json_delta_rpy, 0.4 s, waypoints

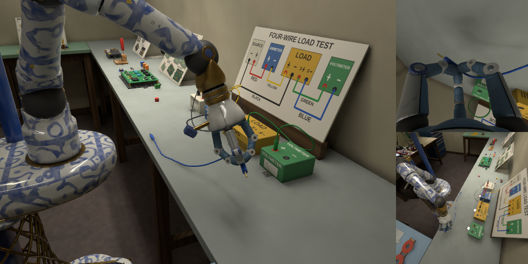R 463 -361 124, 24 -39 -89, 47 85 -24, 7, tips 0 -16 129, 8 -6 135, -7 -5 135. Base. Camera 137 -855 474, 36 83 -43, 92 -40 0

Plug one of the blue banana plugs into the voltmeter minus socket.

{"arm": {"position": {"x": 72.5, "y": 34.6, "z": 39.1}, "rotation": {"roll": 20.0, "pitch": -11.2, "yaw": -20.1}, "grip": 0.13, "thumb": {"thumb_x": 0.0, "thumb_y": 7.1, "thumb_z": -4.4}, "index": {"index_x": -26.3, "index_y": -4.8, "index_z": -22.1}, "middle": {"middle_x": 25.9, "middle_y": -5.8, "middle_z": -22.2}}, "base": {"forward": -0.2, "left": 0.0, "turn_left": 0.0}}
